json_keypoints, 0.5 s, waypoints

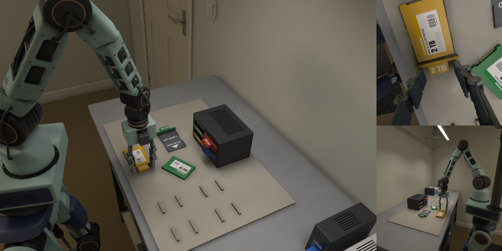R 341 73 47, 0 1 -100, 96 28 1, 55. Base. Camera 341 -728 846, 15 77 -62, 98 -19 1
{"arm": {"points": [340.6, 72.2, 166.7, 305.1, 62.5, 46.5, 377.0, 83.2, 46.9]}, "base": [0.0, 0.0, 0.000]}

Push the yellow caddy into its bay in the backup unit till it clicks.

{"arm": {"points": [341.6, 72.4, 151.6, 309.0, 63.9, 31.7, 373.3, 82.5, 31.5]}, "base": [0.6, -0.4, 0.000]}
